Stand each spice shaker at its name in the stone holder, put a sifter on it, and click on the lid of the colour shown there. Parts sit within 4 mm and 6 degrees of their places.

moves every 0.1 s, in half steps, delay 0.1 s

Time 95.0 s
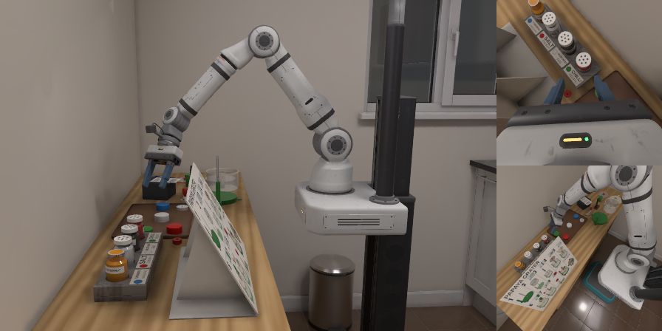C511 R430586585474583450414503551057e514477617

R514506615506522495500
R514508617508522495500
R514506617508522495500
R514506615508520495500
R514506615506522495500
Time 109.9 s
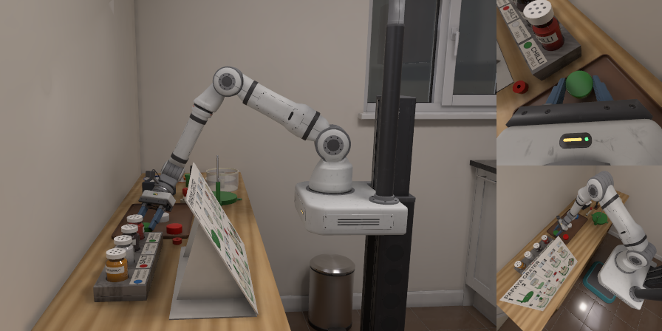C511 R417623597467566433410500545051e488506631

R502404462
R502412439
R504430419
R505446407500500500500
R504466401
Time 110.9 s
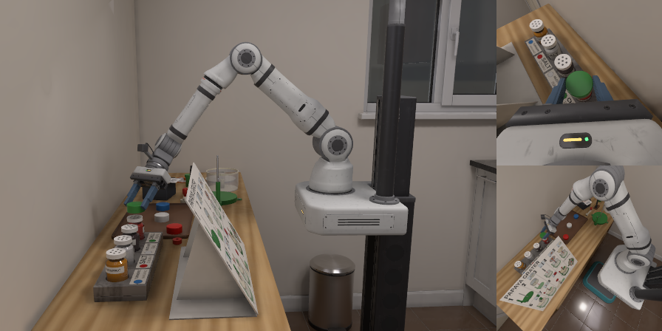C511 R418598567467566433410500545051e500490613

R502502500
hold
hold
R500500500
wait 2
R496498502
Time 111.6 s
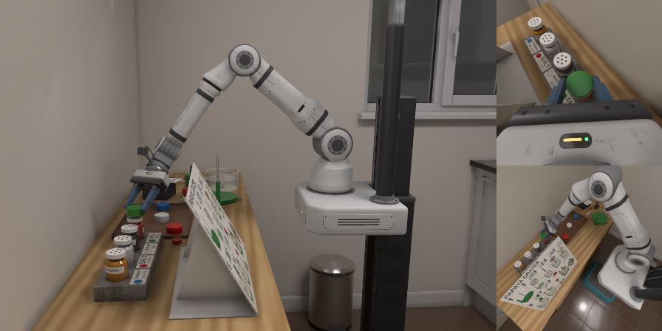C511 R418600566467566433410500545051e499491613

R494498505
R496500504
hold
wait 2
R500502500
hold
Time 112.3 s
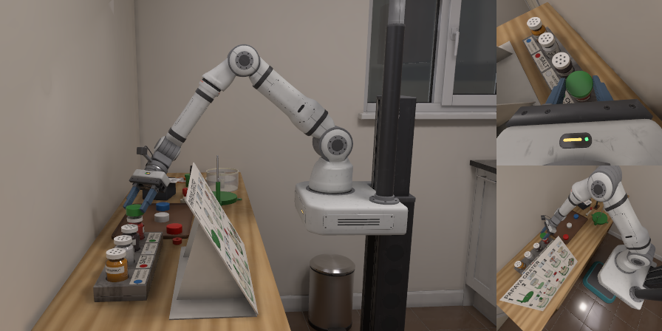C511 R418600567467566433410500545051e499491613

R500500500
hold
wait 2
R500504500
R498508498
R498512498
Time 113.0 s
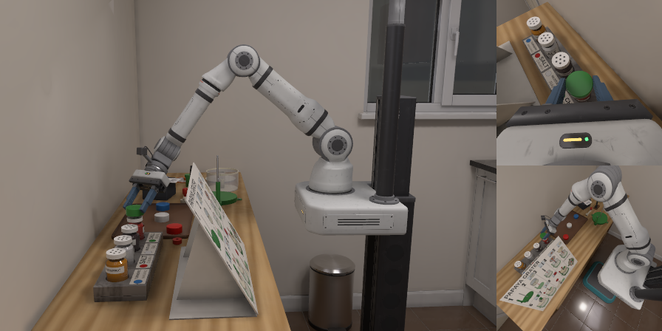C511 R418600567467566433410500545051e498492613

R500516500
hold
hold
R500500500
hold
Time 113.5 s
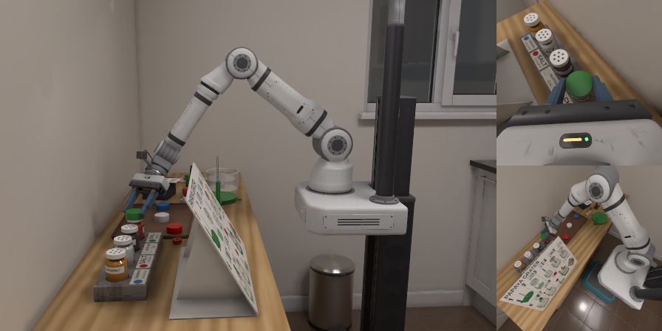C511 R417603567467566433410500545051e497493613

R500502500
R500510500
R500520500
R500528500
R500528500
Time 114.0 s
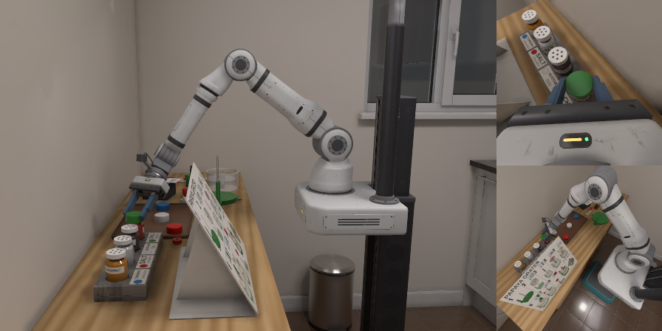C511 R417606567467566433410500545051e496495613

R502524500
R500528500
R500530500
hold
R502518500
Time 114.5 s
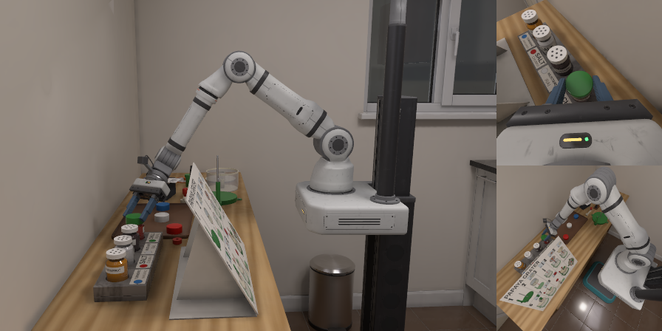C511 R417607567466564431410500544051e494496613

R502504500
R502494500
R502484500
R500480500
R500486500
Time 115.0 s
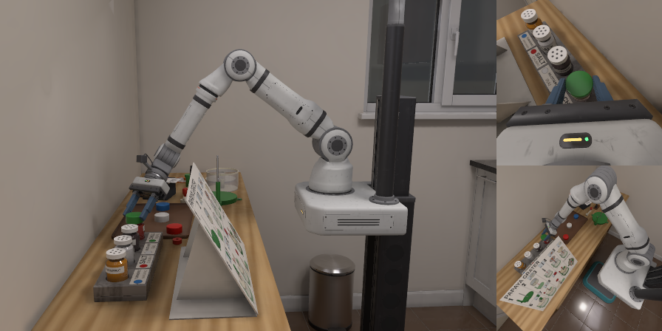C511 R417605567467566433411500545051e496495613

hold
hold
R502504502
R502510502
R500512500
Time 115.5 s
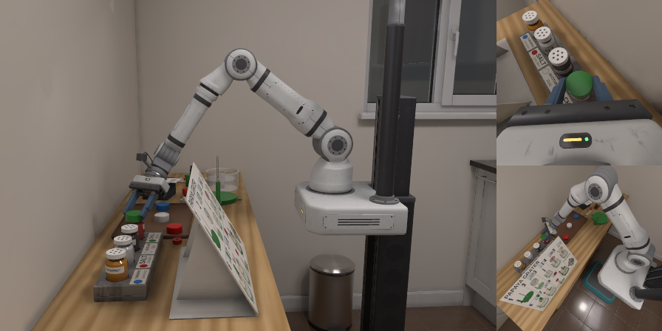C511 R417605567466566433410500545051e496494613

R500510500
hold
hold
R500502500
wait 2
R500502500502500500513
hold
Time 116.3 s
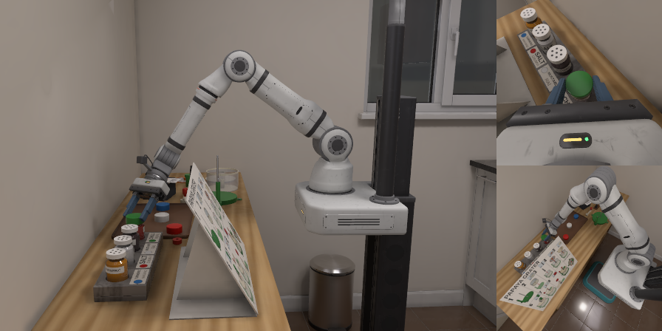C511 R417607567467566432410500545051e495496613

hold
hold
hold
hold
R505488508
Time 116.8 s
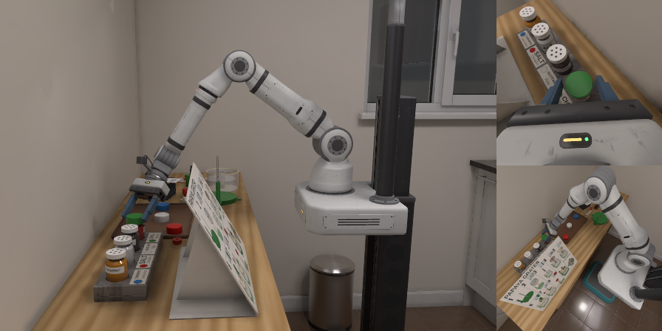C511 R417607567467566433410500545064e495496613

R512470521
R524464542500504500500
R539476562500510500500
R550496579500514500500
R558516591500516500500
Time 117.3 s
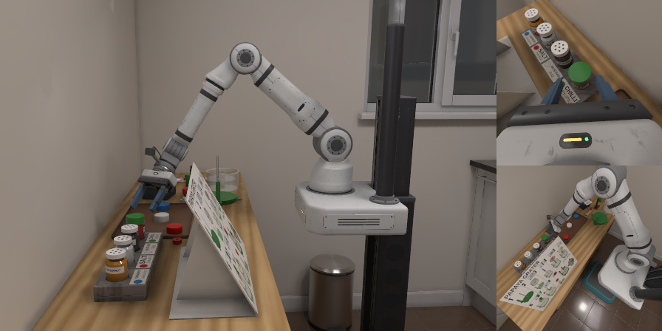C511 R423601577464566435413500548064e500489617

R560526596500516498500
R560528598500516498500
R556530593500514500500
R553540585500512500500
R541548564502510500500
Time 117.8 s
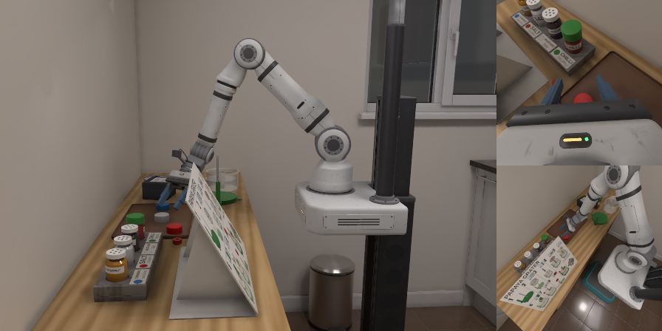C511 R438608601455566440420500560064e504485630

R522546538
R509534513
R502520502
hold
R500502500
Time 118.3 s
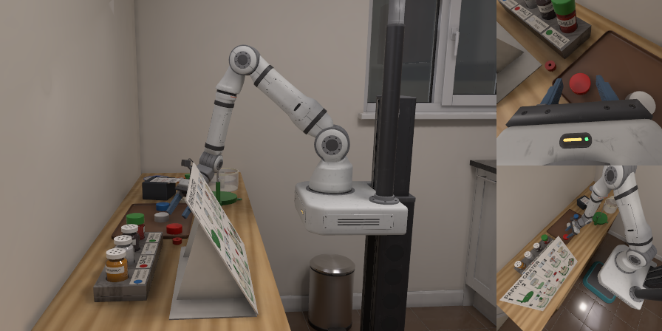C511 R442617608453567442422500562064e501490636

hold
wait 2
R495512492
R491526487
R488540485
R489542489
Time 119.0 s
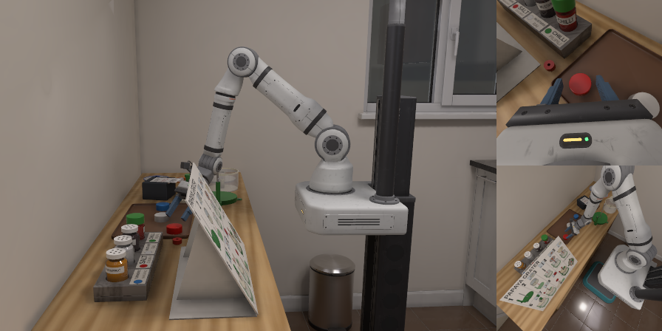C511 R441620607453567442422500562064e498492635

R495536494
R498526498
hold
R500504500
hold
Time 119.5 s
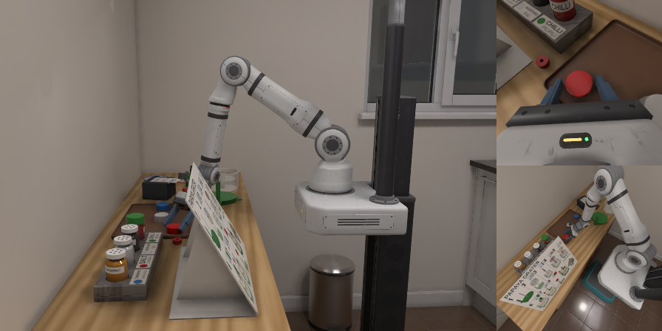C511 R440628605453567442422500562064e493499635

hold
R500498500500500500460
R500498500500500500460
R502500500500500500460
R500500500500500500460
R500500500500500500490
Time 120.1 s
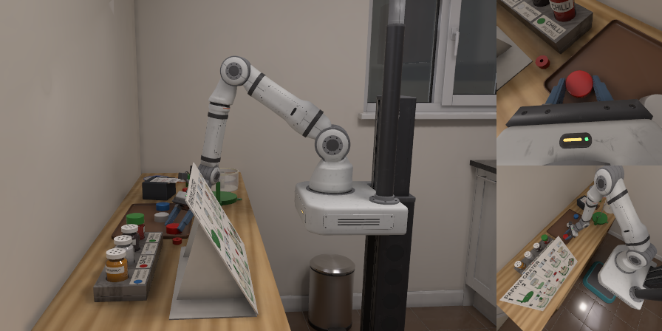C511 R440627605453567442422500562051e493499635

R500500500500500500490
R502488500500500500490
R502466500
R500436498500496500500
R500410496500492500500
R499396490500488500500
